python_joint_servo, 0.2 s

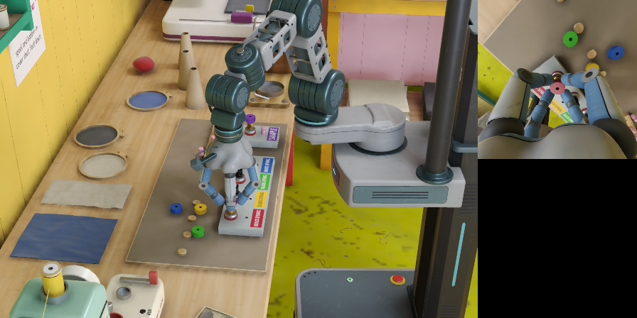R joints -7 -51 19 94 -1 68 146, 431 359 81, -1 0 -100, 5 -100 0, 25, tips 0 -22 157, 23 0 156, 0 22 157, -21 0 157. Torso joints 530. Base. Camera 366 1797 1096, 3 -84 -54, -100 -2 -1
arm.servo_j([-0.129, -0.888, 0.326, 1.635, -0.012, 1.185, 2.549])
arm.gripper.move(0.025)
arm.move_thumb(0.000, -0.022, 0.157)
arm.move_index(0.023, 0.000, 0.156)
arm.move_middle(0.000, 0.022, 0.157)
arm.move_ring(-0.021, 0.000, 0.157)
torso.move(0.530)
base.move(0.000, 0.000, 0.000)

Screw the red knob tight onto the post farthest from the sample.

arm.servo_j([-0.121, -0.900, 0.327, 1.616, -0.012, 1.204, 2.365])
arm.gripper.move(0.036)
arm.move_thumb(0.000, -0.028, 0.157)
arm.move_index(0.028, 0.000, 0.157)
arm.move_middle(0.000, 0.029, 0.157)
arm.move_ring(-0.028, 0.000, 0.157)
